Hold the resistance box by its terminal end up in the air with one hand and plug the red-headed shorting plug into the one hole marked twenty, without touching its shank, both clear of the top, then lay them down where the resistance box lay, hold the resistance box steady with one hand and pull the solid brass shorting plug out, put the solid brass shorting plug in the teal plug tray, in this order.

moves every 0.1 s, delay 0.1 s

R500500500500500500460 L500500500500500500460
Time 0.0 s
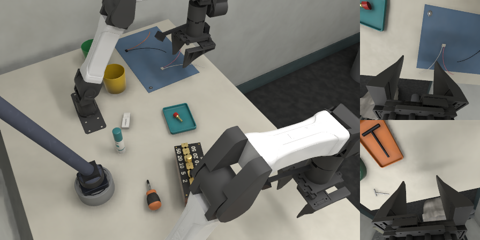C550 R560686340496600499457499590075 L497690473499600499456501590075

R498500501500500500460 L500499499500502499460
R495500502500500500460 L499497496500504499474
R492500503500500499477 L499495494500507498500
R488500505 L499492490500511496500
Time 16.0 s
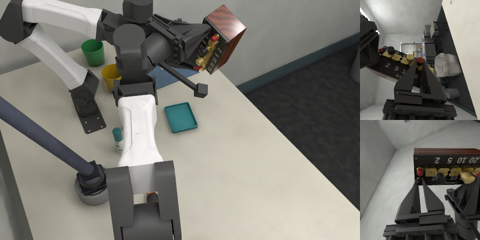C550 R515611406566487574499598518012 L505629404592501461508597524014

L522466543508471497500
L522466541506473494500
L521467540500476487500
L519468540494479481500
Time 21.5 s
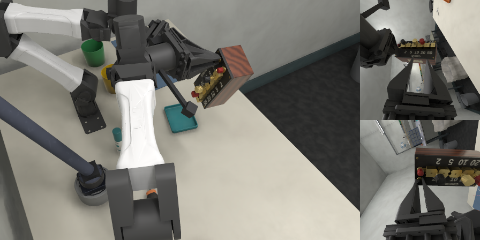C550 R522624393585519549478598500011 L489635403583502444525588540030

R515495468505518510500 L501509495514508496500
R515496468505518510500 L501509494515509495500
R514499470505517510500 L502510494515510495500
R512502473504517509500 L502509493514511495500
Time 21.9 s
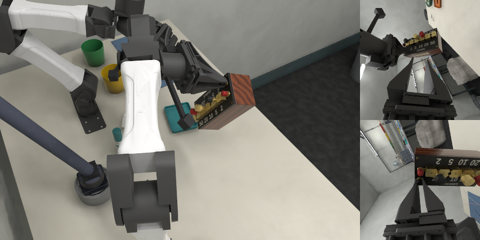C550 R525634384586539532460591498011 L489639402577508436535578552030

R511503475503516509500 L502509492514511495500
R510504477503515509500 L502510491514511495500
R509505478504514509500 L502510491513512495500
R508506479504514508500 L502511491512512495500
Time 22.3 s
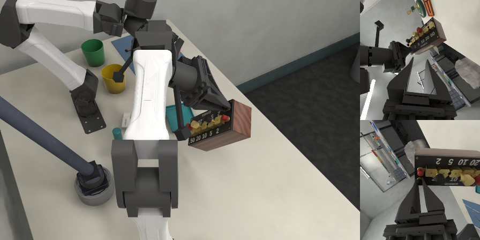C550 R526646374578561513438578503011 L491644399567516428549564559030

R507506480504513508500 L503511491512512494500
R506507482504513509500 L503511490511511494500
R505509482503513510500 L503510491511512494500
R504511482503513510500 L503510490511512494500
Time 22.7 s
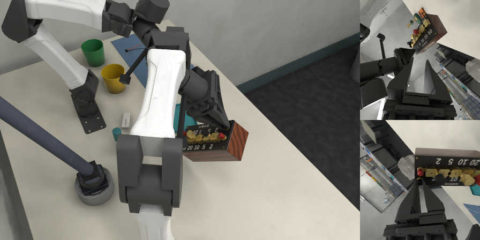C550 R526654369567574503426566514011 L492648396559521423560553560030

R502512481503513510500 L504509490511512494500
R500512482503513510500 L504510489510512494500
R498511484504513511500 L504510489510512494500
R496510486506514511500 L504510489510512494500
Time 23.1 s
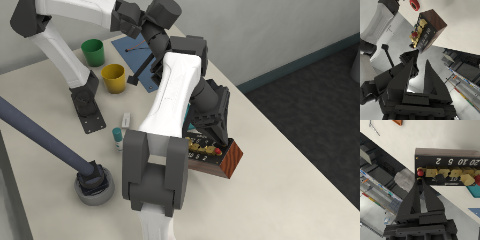C550 R524663363550587493418549530011 L494653392549529418573538557030

R494510488507514511500 L504510488510512494500
R492509490508515510500 L504510488510512494500
R491508491509515510500 L504510488510512494500
R490508493510516509500 L504510488510512494500
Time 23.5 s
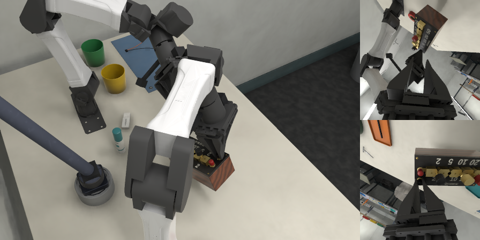C550 R521671360535593489419536546011 L496656389540535415583526550030

R490509494511516509500 L504511487510512494500
R488509496513516509500 L505511487509511494500
R487509498514516509500 L505511488509511493500
R487509499514517509500 L505511490509511493500
